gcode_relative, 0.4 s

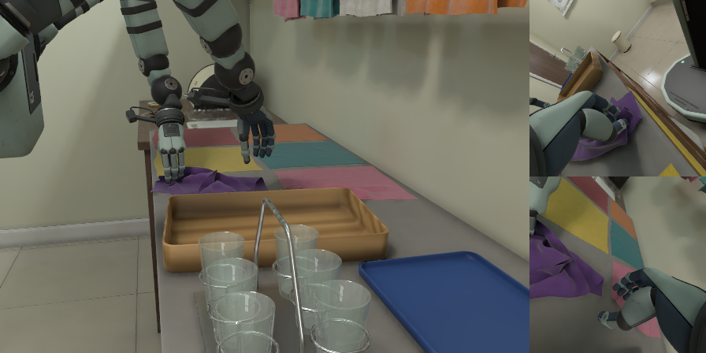R 508 57 90, 0 -1 -100, 64 77 0, 40, tips 13 13 104, 17 66 105, 3 66 105, -10 66 102. L 355 192 17, 0 0 -100, 3 100 0, 0, tips 15 -39 101, 16 -51 105, 3 -37 105, -9 -35 100. Base. Camera 243 -877 342, 28 91 -29, 95 -30 0

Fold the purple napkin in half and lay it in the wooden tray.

T1 G91 G1 X-7.5 Y29.9 Z-14.1 A0.1 B-0.3 C-13.7 S40.4
T2 G91 G1 X0.1 Y0.3 Z-0.1 A0.0 B0.0 C0.0 S0.3
